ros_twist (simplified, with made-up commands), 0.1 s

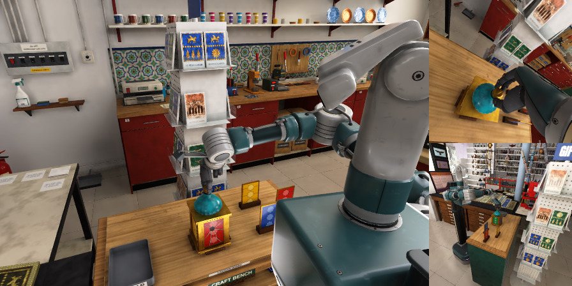R 484 180 1026, 0 0 -100, 100 2 0, 20, tips 15 27 124, 25 62 126, 6 61 125, -9 41 57, -21 41 52. Base. Camera -198 266 1482, 91 -15 -40, -17 -99 -2

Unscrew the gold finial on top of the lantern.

twist: {linear: {x: -0.004, y: -0.006, z: 0.002}, angular: {x: -0.01, y: -0.03, z: 2.03}}
gripper: {position: 0.005}
thumb: {thumb_x: 0.000, thumb_y: 0.000, thumb_z: 0.000}
index: {index_x: 0.000, index_y: 0.000, index_z: 0.000}
middle: {middle_x: 0.000, middle_y: 0.000, middle_z: 0.000}
ring: {ring_x: 0.000, ring_y: 0.000, ring_z: 0.000}
little: {little_x: -0.003, little_y: 0.010, little_z: -0.013}
cmd_vel: {linear: {x: 0.000, y: 0.000}, angular: {z: 0.00}}
